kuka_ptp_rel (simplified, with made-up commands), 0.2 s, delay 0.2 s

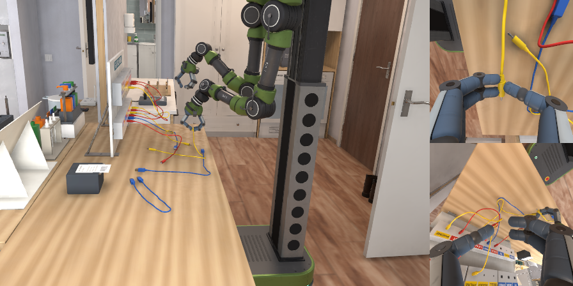R joints 34 -6 136 11 -87 -163, 420 -368 1035, 22 27 -94, -76 65 0, 21, tips 0 -20 129, 12 19 130, -12 18 130. L joints -56 5 95 -29 -72 -125, 379 -147 860, -1 -8 -100, 100 -8 0, 5, tips 0 12 128, 12 -10 130, -12 -10 130. Torso joints 688. Base. Camera 529 1759 1429, -13 -94 -31, -99 12 5

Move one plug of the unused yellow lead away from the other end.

R: GRIP(20.8)
L: PTP_REL {A1 -0.22, A2 0.06, A3 -1.99, A4 -0.35, A5 1.71, A6 0.80}
L: GRIP(0.0)
